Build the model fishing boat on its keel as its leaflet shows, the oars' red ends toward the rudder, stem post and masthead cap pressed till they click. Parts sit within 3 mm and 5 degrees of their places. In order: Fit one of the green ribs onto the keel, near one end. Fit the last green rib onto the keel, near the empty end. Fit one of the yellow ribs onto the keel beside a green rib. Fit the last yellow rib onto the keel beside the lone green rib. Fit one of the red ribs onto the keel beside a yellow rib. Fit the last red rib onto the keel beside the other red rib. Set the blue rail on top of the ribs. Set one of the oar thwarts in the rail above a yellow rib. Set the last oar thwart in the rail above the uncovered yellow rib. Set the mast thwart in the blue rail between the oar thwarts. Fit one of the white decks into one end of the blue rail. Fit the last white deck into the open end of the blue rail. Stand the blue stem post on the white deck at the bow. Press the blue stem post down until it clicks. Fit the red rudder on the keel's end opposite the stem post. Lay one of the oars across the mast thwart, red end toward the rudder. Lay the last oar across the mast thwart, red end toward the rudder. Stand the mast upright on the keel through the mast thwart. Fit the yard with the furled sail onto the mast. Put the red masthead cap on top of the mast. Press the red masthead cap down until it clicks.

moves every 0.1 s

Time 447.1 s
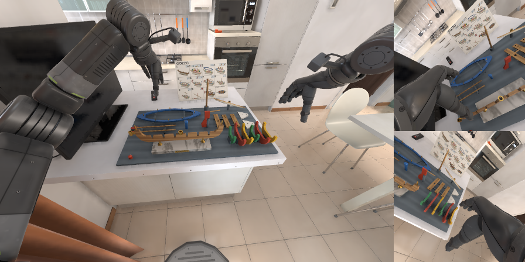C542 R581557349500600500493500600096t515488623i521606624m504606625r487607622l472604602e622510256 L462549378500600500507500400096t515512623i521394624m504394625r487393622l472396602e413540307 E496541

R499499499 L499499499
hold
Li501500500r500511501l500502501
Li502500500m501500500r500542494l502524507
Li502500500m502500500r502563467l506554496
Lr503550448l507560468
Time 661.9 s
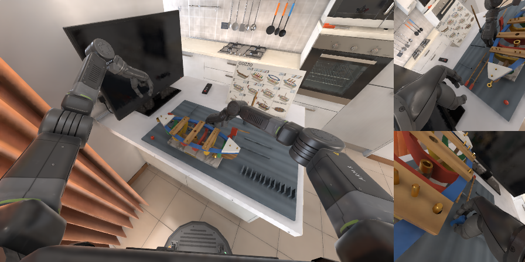C547 R521635382500600500414500550010t515532624i523557625m506557625r490540562l479539556e583573307 L436584398500600500416500446024t515473624i524434625m506433625r490459566l479461560e412561315 E503547

hold
hold
R501492498
R501482497
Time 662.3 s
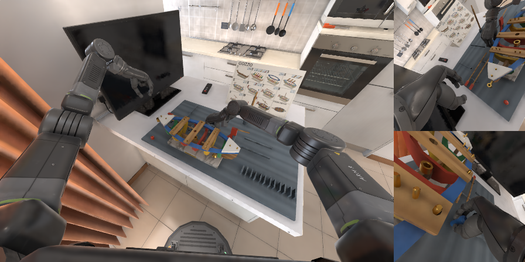C547 R521633382500600500414500550010t515532624i524556625m506557625r490541561l479540556e583573306 L436584398500600500416500446024t515473624i524434625m506433625r490459566l479461560e412561315 E503547

R504461492
R506444484
R510434476t500506499r500500499l500500499e531466493
R512435469r500500498
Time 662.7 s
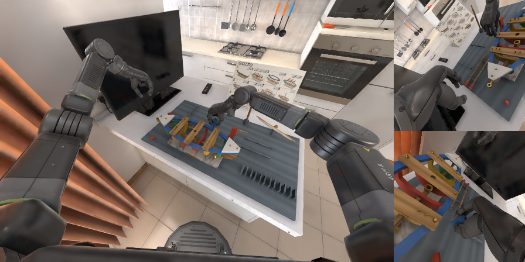C547 R523611375500600501414499550009t515533624i524556625m506557626r490541561l479540555e593564305 L436584398500600500416500446024t515473624i524434625m506433625r490459566l479461560e411561315 E503547

R515438462m500497498l500500499
R517443457i499497499r500501499l500500499
R520452452r500501499
R522461447
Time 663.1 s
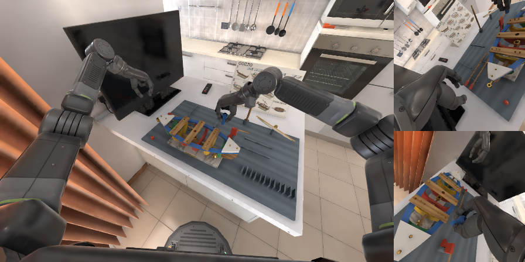C547 R530590358500600501414499550009t515533624i524556625m506557625r490542559l478540554e607553296 L436584398500600500416500446024t515473624i524434625m506433625r490459566l479461560e411561315 E503547

R522477445e535487467
R521491446
R519505452
R515514460
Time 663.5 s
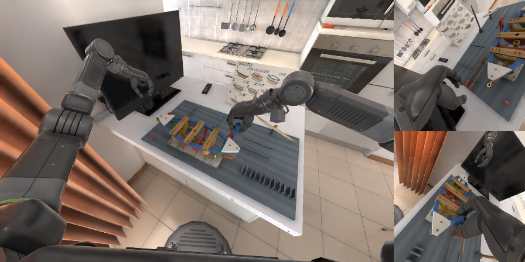C547 R538587338500600501414499550009t515533624i524556625m506557625r490542559l478540554e621550282 L435584398500600500416500446024t515473624i524434625m506433625r490459566l479461560e411560316 E503547

R510520473
R506521483
R503515492
R501508496
